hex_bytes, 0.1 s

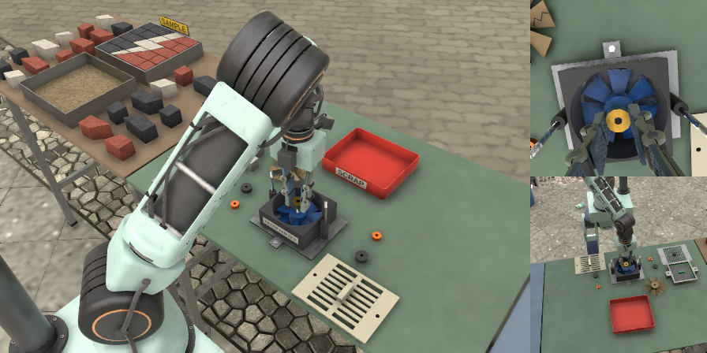R 29 734 715, -1 100 0, 84 1 -55, 25. Base. Camera 812, -4 68 73, 100 6 0

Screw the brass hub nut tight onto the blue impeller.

7FD7FC822800800800E3B800800800
